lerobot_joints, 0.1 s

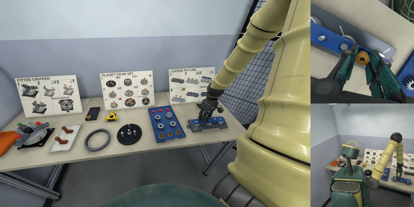R joints 156 25 -33 126 165 22 159, 467 -554 84, -1 1 -100, 9 100 1, 27. Torso joints 653. Head -24 40. Camera 128 -35 651, 70 -31 -64, -41 -91 0
{"j1.pos": 155.8, "j2.pos": 24.8, "j3.pos": -33.1, "j4.pos": 125.9, "j5.pos": 164.9, "j6.pos": 22.0, "j7.pos": 159.1, "grip.pos": 24, "t1.pos": 652.5, "pan.pos": -24.1, "tilt.pos": 40.0}

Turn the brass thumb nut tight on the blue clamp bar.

{"j1.pos": 156.0, "j2.pos": 24.9, "j3.pos": -33.1, "j4.pos": 126.1, "j5.pos": 165.0, "j6.pos": 21.7, "j7.pos": 162.1, "grip.pos": 0, "t1.pos": 652.5, "pan.pos": -24.1, "tilt.pos": 40.0}
